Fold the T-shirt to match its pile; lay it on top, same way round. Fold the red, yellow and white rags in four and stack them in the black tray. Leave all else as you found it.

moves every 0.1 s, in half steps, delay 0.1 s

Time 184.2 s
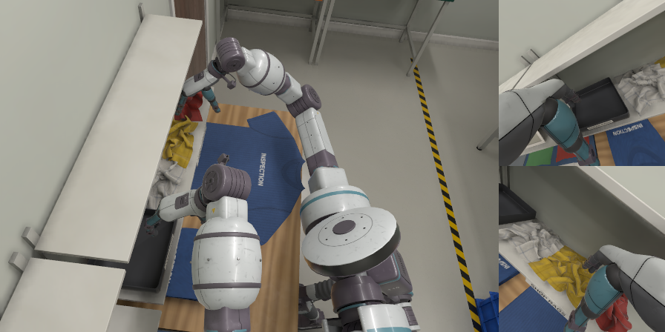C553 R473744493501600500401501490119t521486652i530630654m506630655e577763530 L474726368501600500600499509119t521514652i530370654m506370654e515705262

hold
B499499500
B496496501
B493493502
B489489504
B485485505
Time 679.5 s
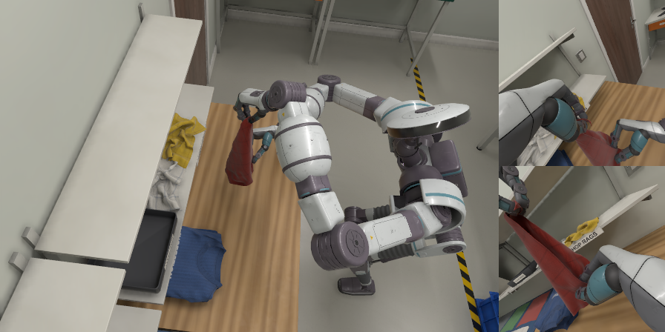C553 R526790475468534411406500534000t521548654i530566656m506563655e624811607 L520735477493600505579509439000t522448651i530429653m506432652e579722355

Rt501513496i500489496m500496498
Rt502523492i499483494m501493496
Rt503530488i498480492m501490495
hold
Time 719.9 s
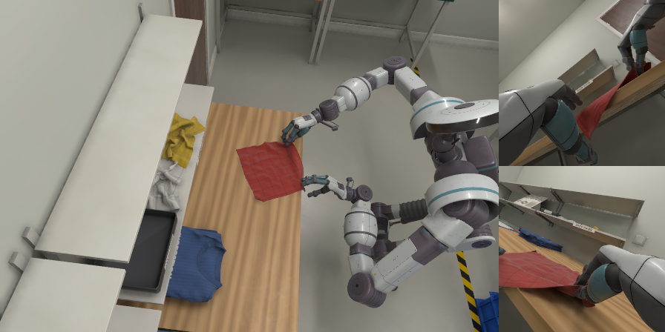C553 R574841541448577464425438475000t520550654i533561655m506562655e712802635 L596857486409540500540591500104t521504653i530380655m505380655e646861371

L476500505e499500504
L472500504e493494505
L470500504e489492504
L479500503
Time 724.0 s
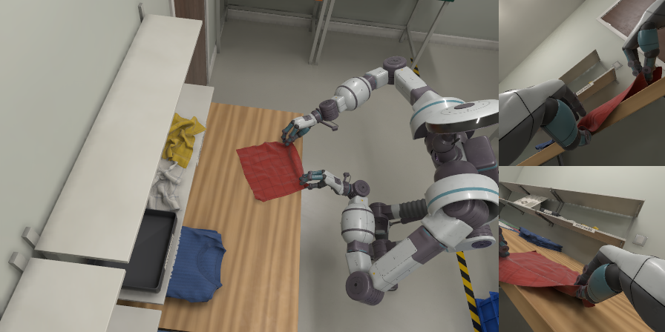C553 R574841541448577464425438475000t520550654i533561655m506562655e712802635 L591849487409540500540591500032t521470653i530418655m506418654e644860372

L502496500t500496500i500504500m500504500
L502496500t500496500
Lt500496500
Lt500498500i500502500
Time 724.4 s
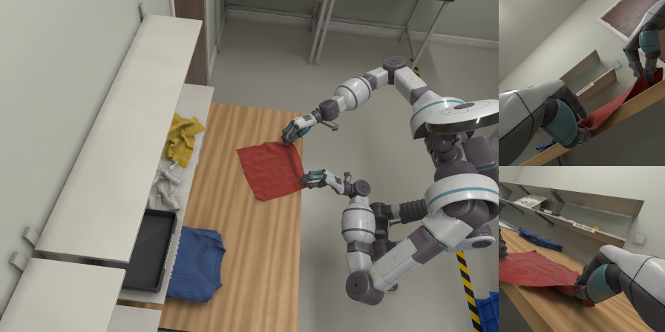C553 R574841541448577464425438475000t520550654i533561655m506562655e712802635 L592848487409540500540591500022t522465653i530423655m506423654e643860372

Lt501490498i500508498m500504499
Lt501483495i500512496m500507498
Lt501487496i500509497m500506498
Lt500496499i500503500m500503500
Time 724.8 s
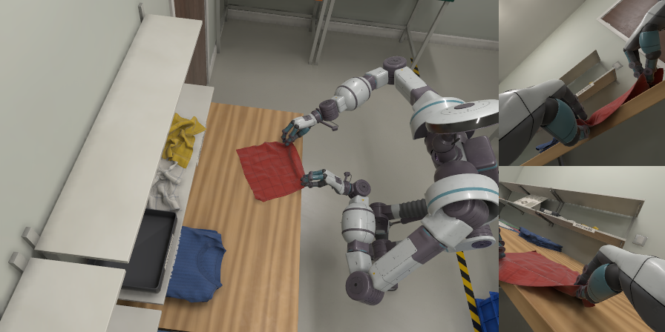C553 R574841541448577464425438475000t520550654i533561655m506562655e712802635 L592848487409540500540591500002t522453650i530432652m506428653e643860372

Lt500503501i500499501m500499501
Lt500505502i500498501
Lm500500501
Lt499504501i500498501
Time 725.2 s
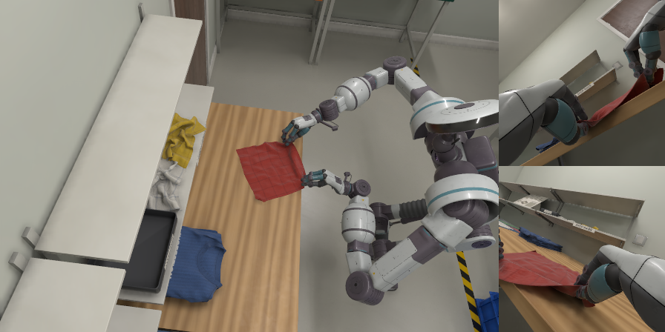C553 R574841541448577464425438475000t520550654i533561655m506562655e712802635 L592848487409540500540591500005t522455651i530431653m506428654e643860372

hold
hold
Lt500503501i500494501m500495500
Lt500503501m500494500
Lt500501501i500497500m500497500
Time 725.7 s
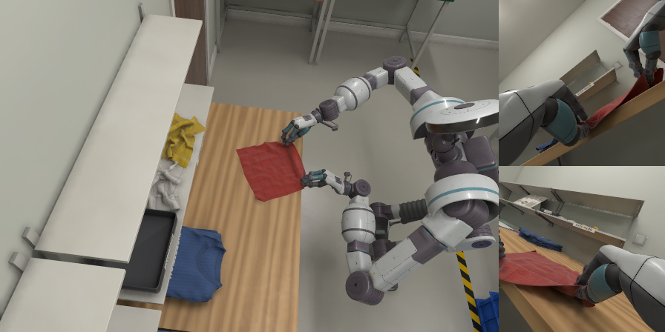C553 R574841541448577464425438475000t520550654i533561655m506562655e712802635 L592848487409540500540591500012t521459653i530426654m506426654e643860372

L502500498
Lt500497500i500503500m500503500
L504500499t500495499i500503500m500501500
Lt500499500i500500501
